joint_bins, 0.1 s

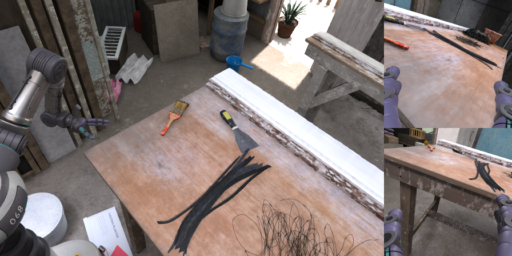R joints 128 96 28 142 -6 -11 -37, 262 -126 912, 48 86 -15, 85 -42 32, 83, tips 0 -50 96, 8 49 97, -8 49 97. L joints 151 43 -67 140 -87 99 98, 223 332 923, 97 -21 -7, -19 -94 28, 83, tips 0 50 96, 8 -49 97, -8 -49 97. Torso joints 237. Camera 536 -302 1686, 0 66 -75, 100 6 6

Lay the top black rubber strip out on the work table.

129 128 127 128 129 128 128 255 128 128 128 128 128 128 128 128 128 128 128 129 128 129 128 128 255 128 127 128 128 129 128 128 129 128 128
